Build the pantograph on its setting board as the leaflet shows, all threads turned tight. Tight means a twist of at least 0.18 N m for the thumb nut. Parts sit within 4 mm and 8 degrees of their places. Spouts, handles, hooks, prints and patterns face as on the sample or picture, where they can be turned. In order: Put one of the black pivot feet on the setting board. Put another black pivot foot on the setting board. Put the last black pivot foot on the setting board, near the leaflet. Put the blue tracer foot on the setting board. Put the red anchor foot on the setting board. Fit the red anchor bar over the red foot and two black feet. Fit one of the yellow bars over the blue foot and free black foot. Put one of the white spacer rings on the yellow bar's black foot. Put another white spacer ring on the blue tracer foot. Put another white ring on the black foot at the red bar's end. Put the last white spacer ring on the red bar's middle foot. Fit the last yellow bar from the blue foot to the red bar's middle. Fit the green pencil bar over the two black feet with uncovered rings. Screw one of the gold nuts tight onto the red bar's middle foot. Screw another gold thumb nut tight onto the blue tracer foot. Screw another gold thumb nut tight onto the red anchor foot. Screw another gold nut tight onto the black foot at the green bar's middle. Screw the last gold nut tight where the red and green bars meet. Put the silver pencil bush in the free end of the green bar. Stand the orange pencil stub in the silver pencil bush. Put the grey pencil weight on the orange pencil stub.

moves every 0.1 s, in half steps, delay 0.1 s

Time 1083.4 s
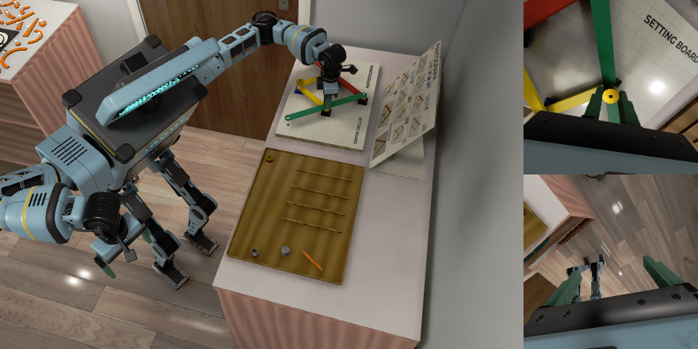C554 R405759375499600501437500422110e328703379 L550799546499600501492500400027e495751599

L500500500500610500500
L500500500500610500500
L500500500500608500500
L500500500500608500500
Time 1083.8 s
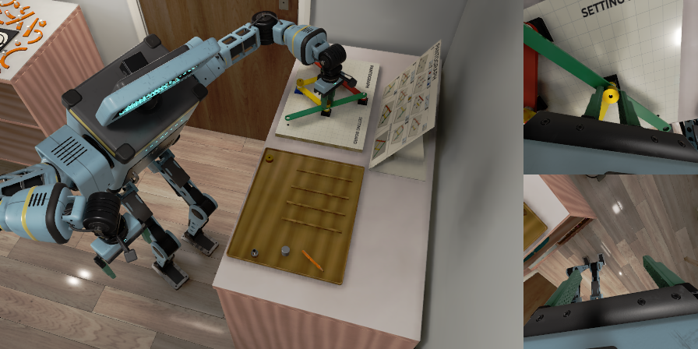C554 R405759375499600501437500422110e328703379 L550799546499600501421500438027e495751599

L500500500500608500500
L500500500500610500500
L500500500500610500500
L500500500500610500500
